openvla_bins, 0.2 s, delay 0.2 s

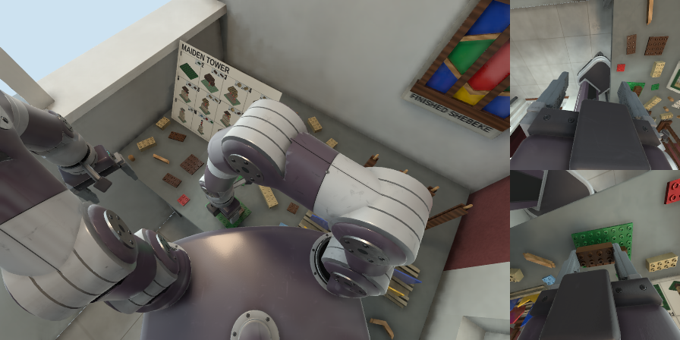R -90 129 752, -1 47 88, -71 -62 32, 62. L -362 40 613, 1 47 88, 78 -55 29, 94. Base. Camera 782, 0 -47 -88

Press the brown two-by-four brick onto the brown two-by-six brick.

126 131 135 128 128 128 143 128 128 128 128 128 128 255 128 128 128
